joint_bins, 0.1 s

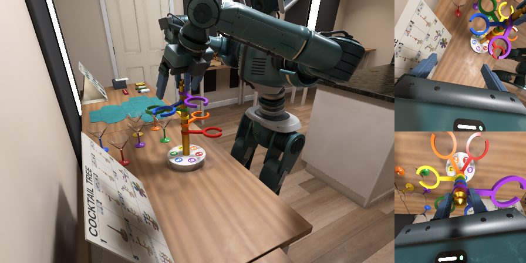R joints 105 14 -86 89 -76 98 -119, 433 1 339, 0 -1 -100, -27 96 -1, 41. L joints 104 50 -82 77 -64 89 -43, 542 237 404, 13 -48 -87, -97 -26 0, 100. Torso joints 469. Base. Camera 741 766 566, -38 -80 -46, -90 44 -2

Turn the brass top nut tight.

125 128 131 128 126 130 87 94 128 128 128 128 128 128 128 233 128 128 128 128
